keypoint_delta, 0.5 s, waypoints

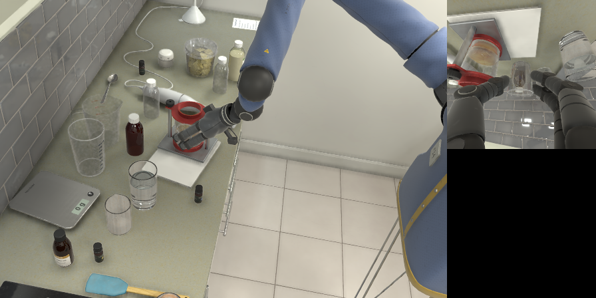R -31 937 1121, -61 71 35, -51 -1 -86, 39, tips 0 -34 176, 15 26 178, -15 29 178. Base. Camera 2022, 6 66 75, 100 -8 0

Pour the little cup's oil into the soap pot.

R495603476493500486508500512t500508498i500494498m500494498 B500500500
